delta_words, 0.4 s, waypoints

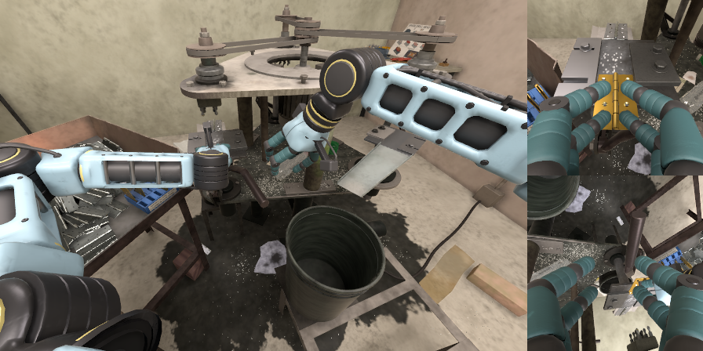R 46 274 367, -35 89 29, -89 -21 -41, 39, tips 19 -28 131, 19 28 131, -19 28 131, -19 -28 131. L -146 343 506, -20 42 89, 98 0 22, 9, tips 19 13 131, 19 -12 131, -19 -12 131, -19 12 131. Base. Head 29 40. Camera 571, 0 65 76, 100 0 0

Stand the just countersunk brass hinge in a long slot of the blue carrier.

R right 0 tipaway 0 open 1t500500500i500501500m500500500r500500500 L right 1 up 1 near 9 tipaway 1 ccw 1 open 5t500503500i500497500m500496500r500503500 B500500500 E500500
